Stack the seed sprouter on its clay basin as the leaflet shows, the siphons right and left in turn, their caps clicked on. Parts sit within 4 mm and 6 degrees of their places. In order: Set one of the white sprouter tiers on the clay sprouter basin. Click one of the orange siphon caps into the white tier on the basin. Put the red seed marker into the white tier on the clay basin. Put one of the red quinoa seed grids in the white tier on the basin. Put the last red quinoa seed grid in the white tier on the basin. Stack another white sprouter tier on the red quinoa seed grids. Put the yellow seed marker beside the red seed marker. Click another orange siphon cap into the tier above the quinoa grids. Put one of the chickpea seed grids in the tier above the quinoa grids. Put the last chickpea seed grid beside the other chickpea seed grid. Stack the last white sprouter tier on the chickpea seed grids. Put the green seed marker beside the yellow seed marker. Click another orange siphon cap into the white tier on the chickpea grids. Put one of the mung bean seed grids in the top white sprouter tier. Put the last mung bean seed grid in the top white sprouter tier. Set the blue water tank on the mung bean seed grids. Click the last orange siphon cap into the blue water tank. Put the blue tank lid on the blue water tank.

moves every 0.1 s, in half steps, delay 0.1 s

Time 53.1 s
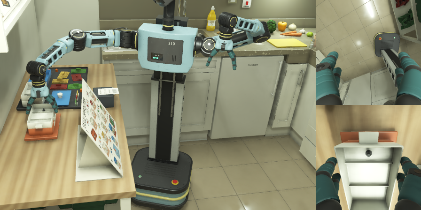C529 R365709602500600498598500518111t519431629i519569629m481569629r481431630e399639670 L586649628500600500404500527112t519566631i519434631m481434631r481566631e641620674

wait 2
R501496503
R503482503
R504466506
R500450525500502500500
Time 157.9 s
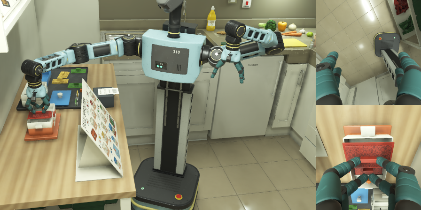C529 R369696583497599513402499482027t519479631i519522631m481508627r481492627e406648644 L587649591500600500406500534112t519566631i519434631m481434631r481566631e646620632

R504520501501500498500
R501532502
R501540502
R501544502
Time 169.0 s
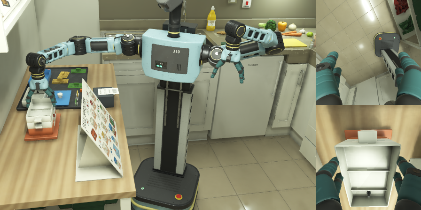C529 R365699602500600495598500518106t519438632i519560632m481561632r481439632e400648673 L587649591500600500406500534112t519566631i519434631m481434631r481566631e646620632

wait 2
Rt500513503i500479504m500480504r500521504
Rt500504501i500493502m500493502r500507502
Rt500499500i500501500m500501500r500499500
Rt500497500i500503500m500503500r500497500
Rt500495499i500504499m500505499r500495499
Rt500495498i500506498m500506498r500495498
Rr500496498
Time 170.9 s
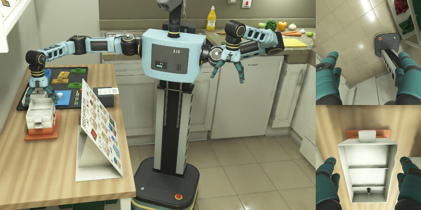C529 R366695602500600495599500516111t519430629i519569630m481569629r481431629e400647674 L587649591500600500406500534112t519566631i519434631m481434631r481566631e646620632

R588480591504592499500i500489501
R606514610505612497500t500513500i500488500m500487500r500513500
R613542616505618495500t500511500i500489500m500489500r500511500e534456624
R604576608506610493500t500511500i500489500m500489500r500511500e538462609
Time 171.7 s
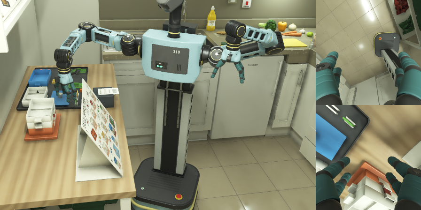C529 R390703628498600499572501430068t519459631i519544631m481543631r481456631e406637703 L587649591500600500406500534112t519566631i519434631m481434631r481566631e646620632

Rt500510500i500489500m500488500r500511500
Rt500505500i500490500m500494500r500510500
R503504503501502498500t500503500i500495500m500495500r500505500
Ri500498499r500502499
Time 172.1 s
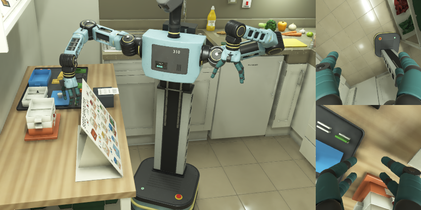C529 R394709632499600500562500421044t519471631i519531632m481531631r481469631e408635705 L587649591500600500406500534112t519566631i519434631m481434631r481566631e646620632

Rt500507498i500493498m500491498r500507498
Rt500501500i500499500m500499500r500501500
Ri500499500m500499500r500501500
hold
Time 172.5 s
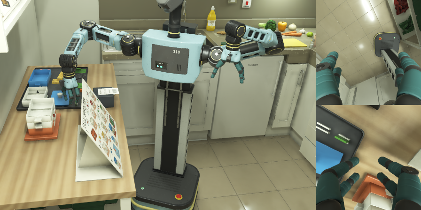C529 R394709632500600500561500421036t519474631i519527631m481526631r481473631e408636705 L587649591500600500406500534112t519566631i519434631m481434631r481566631e646620632

R499500502m500501500
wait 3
B500500499
B502502492
B505505480
B508509465
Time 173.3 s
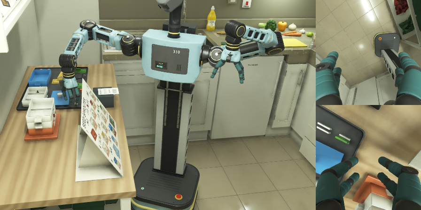C529 R394709633500600500561500421037t519473631i519527631m481527631r481473631e408636706 L586649591500600500406500535112t519566631i519434631m481434631r481566631e645620631

B512512451
B515515439
R502498498 B517516431
B518517426
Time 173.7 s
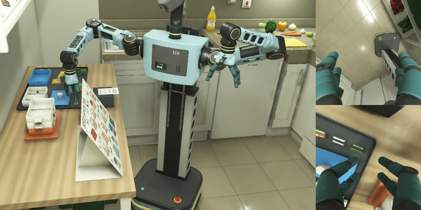C529 R393709646500600500550500413037t519473631i519527631m481527631r481473631e416636716 L578649578500600500412500547112t519566631i519434631m481434631r481566631e642620610

B518518425
B518518426
B517516431
B515514439
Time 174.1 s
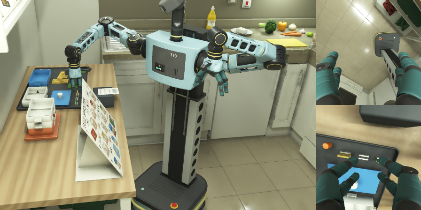C529 R394709666500600500530500405037t519473631i519527631m481527631r481473631e433636730 L561649561500600500424500565112t519566631i519434631m481434631r481566631e630620578

B511512450
B508509464
B505505479
hold
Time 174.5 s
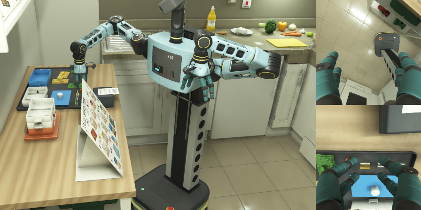C529 R398709680500600500515500401037t519473631i519527631m481527631r481473631e446635737 L547649550500600500435500576112t519566631i519434631m481434631r481566631e618620558

hold
hold
hold
hold
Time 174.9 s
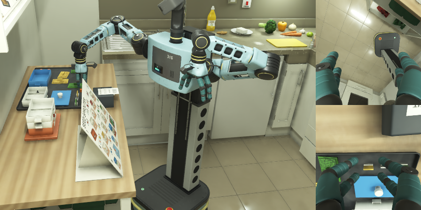C529 R398709682500600500514500401037t519473631i519527631m481527631r481473631e447636738 L545649550500600500436500577112t519566631i519434631m481434631r481566631e617620556

R491502498
R479506498
R457512493500498500500
R440518492
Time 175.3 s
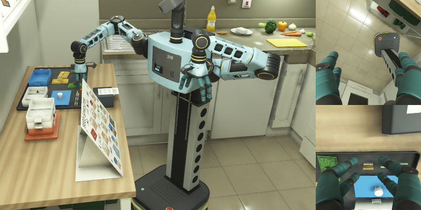C529 R397709681500600500514500401037t519473631i519527631m481527631r481473631e446636737 L545649550500600500436500577112t519566631i519434631m481434631r481566631e617620556

R440518492
R448516493
R468508496
hold
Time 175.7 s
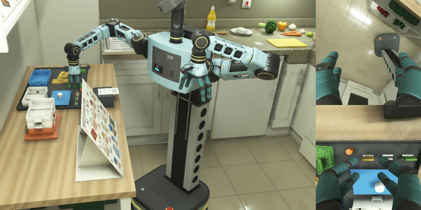C529 R388712680501600500515500401037t519473631i519527631m481527631r481473631e440639733 L545649550500600500436500577112t519566631i519434631m481434631r481566631e617620556

hold
hold
hold
hold
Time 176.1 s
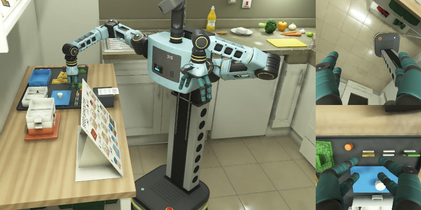C529 R386713680500600500515500401037t519473631i519527631m481527631r481473631e439640732 L545649550500600500436500577112t519566631i519434631m481434631r481566631e617620556

R502512499
R502524499
R502534499
R502538501
R502536501
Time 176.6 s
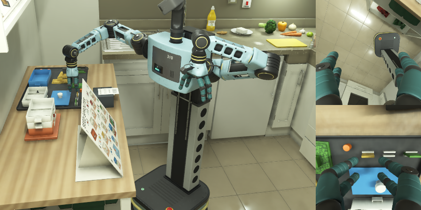C529 R386716680500600500515500401037t519473631i519527631m481527631r481473631e438640732 L545649550500600500436500577112t519566631i519434631m481434631r481566631e617620556

R502530501
R502520501
hold
hold
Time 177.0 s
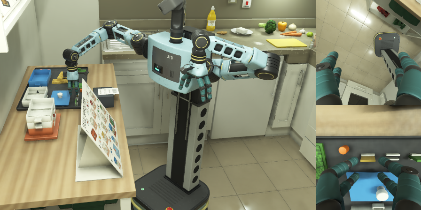C529 R386721680500600500515500401037t519473631i519527631m481527631r481473631e437641731 L545649550500600500436500577112t519566631i519434631m481434631r481566631e617620556

Rt500505500i500496500m500495500r500504500
hold
Rt500506500i500496500m500495500r500504500
Rt500505500i500496500m500495500r500504500
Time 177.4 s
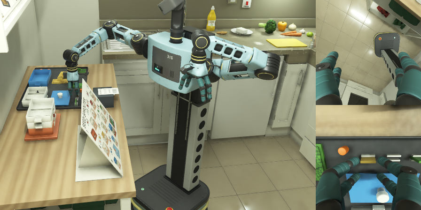C529 R386721680500600500515500401031t519477631i519524631m481524631r481475631e437641731 L545649550500600500436500577112t519566631i519434631m481434631r481566631e617620556

Ri500496500m500496500r500504500
Rt500500499i500501500r500504500
Rt500504499i500496499m500497499
Rt500507498i500490498m500492498r500507498
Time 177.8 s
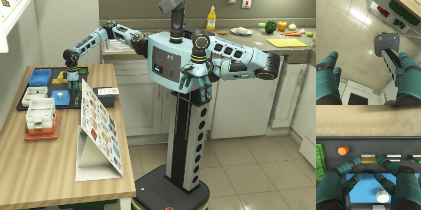C529 R386721680500600500515500401027t519479631i519523631m481519631r481480631e437641731 L545649550500600500436500577112t519566631i519434631m481434631r481566631e617620556

Rt500507498i500489497m500492497
Rt500507498i500488497m500493498r500507498
hold
Rt500507498
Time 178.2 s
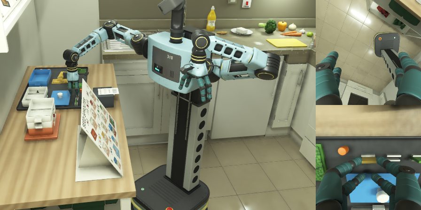C529 R386721680500600500515500401025t519481631i519523631m481512629r481486629e437641731 L545649550500600500436500577112t519566631i519434631m481434631r481566631e617620556

hold
hold
R502482499
R501462498i500490497m500501500r500499500
R500436485t500506498
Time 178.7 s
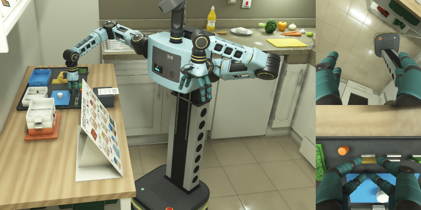C529 R386721680500600500515500401025t519481631i519523631m481510628r481489629e437641731 L545649550500600500436500577112t519566631i519434631m481434631r481566631e617620556

R499422467499500502500r500498500
R496418426499500504500i500489497r500499500
R494424388500500506500
R491430360500500506500t500507499i500488497m500499500r500501500
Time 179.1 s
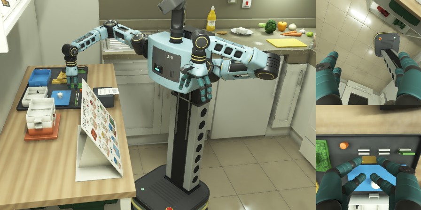C529 R386711675499600500515500401025t519481631i519523631m481511628r481487629e437641731 L545649550500600500436500577112t519566631i519434631m481434631r481566631e617620556

R491434345500500506500
R490434341500498506500t500507498
R491434339498498509500i500490497e429532378
R491432339498500509500t500505498i500492498m500503501r500497501e436518366
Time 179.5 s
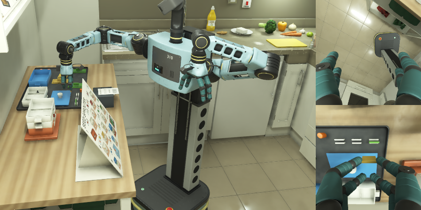C529 R384700653496600500515501401025t519481632i519522631m481510628r481488629e426648718 L545649550500600500436500577112t519566631i519434631m481434631r481566631e617620556

R493432338498500509500t500504499i500494498m500505501r500496501
R491432339498500509500t500503499r500495501
R491434339499500511500t500505498i500491497m500501500r500499500
R491436339499498511500t500507498i500488497m500497499r500503499
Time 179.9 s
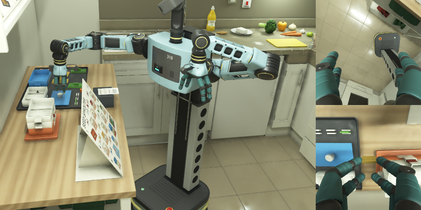C529 R382690628493600500515501401026t519481631i519523631m481514629r481485629e417650697 L545649550500600500436500577112t519566631i519434631m481434631r481566631e617620556

R492446342499498511500m500496499r500504499
R495484360i500488497
R496526387498500507500
R497554428498500507500
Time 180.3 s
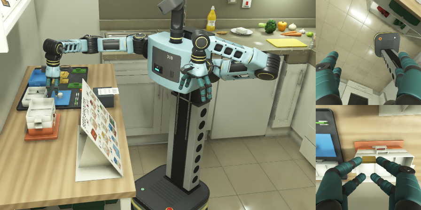C529 R380682604489599500516501401025t519481631i519522631m481511628r481487629e415647672 L545649550500600500436500577112t519566631i519434631m481434631r481566631e617620556

R498560463
R499544488
hold
hold
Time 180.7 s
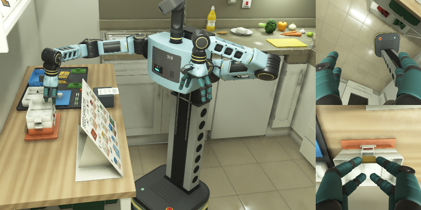C529 R380690594486599499516501401025t519481631i519522631m481511628r481488629e417649664 L545649550500600500436500577112t519566631i519434631m481434631r481566631e617621556

R501504502i500490497
hold
hold
hold
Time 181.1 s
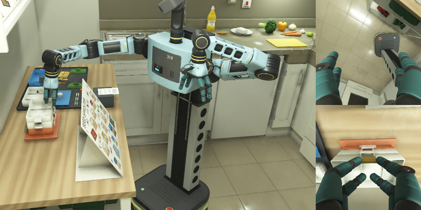C529 R380691594486599499516501401025t519481631i519522631m481511628r481488629e417650664 L545649550500600500436500577112t519566631i519434631m481434631r481566631e617621556

hold
hold
R501498504
hold
hold
Rt500506498m500501500r500499500
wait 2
R499502502i500488497m500499500r500501500
R497506505
R497510505499500498500
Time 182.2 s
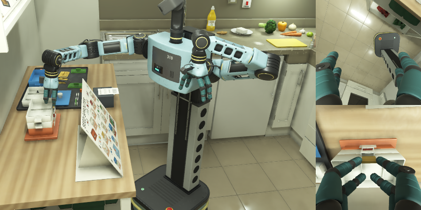C529 R379691594486599499516501401025t519481631i519522631m481511628r481487629e417650665 L545649550500600500436500577112t519566631i519434631m481434631r481566631e617621556

R495512505499498498500
R495512504
R495514504499498498500
R497514503
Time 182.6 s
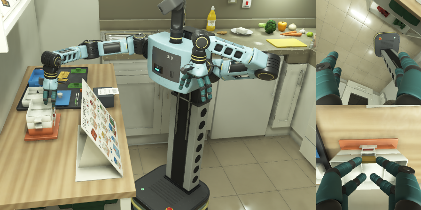C529 R379693595487599498517501401025t519481631i519522631m481510628r481488629e417651665 L545649550500600500436500577112t519566631i519434631m481434631r481566631e617621556

R499514504
R499514504
R499514504
R501516502i500490496m500501500r500499500
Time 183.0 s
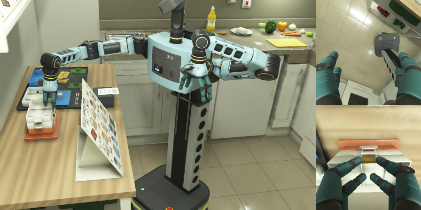C529 R378695595487599498517501401025t519481631i519522631m481510628r481488629e417651665 L545649550500600500436500577112t519566631i519434631m481434631r481566631e617621556

R501514502
R502512501
hold
R501504502i500489497m500499500r500501500
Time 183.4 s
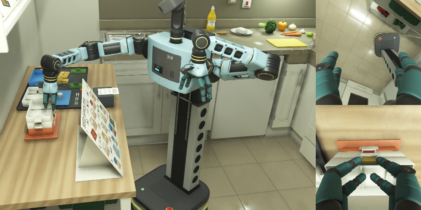C529 R378698595487599498517500401025t519481631i519522630m481511628r481487629e417652665 L545649550500600500436500577112t519566631i519434631m481434631r481566631e617621556

hold
hold
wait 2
Rt500504499i500494499
Rt500501500i500499500
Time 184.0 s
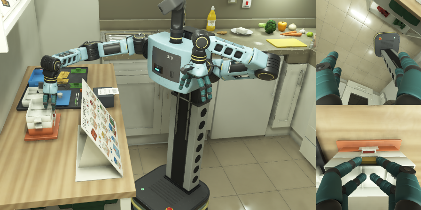C529 R378698595487599498517500401025t519481631i519522630m481510628r481488629e417653665 L545649550500600500436500577112t519566631i519434631m481434631r481566631e617621556

Rt500498500i500502500m500502500r500498500
Rt500496500i500504500m500505500r500495500
Rt500493500i500507500m500512501r500489501
Rt500494500i500508500m500513502r500489502
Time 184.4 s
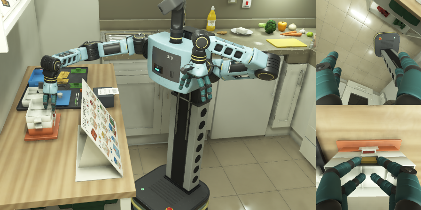C529 R378698595487599498517500401031t519477631i519525631m481513628r481485629e417653665 L545649550500600500436500577112t519566631i519434631m481434631r481566631e617621556

Ri500505500m500511502r500490502
Rm500507502
Rm500504501r500496501
hold
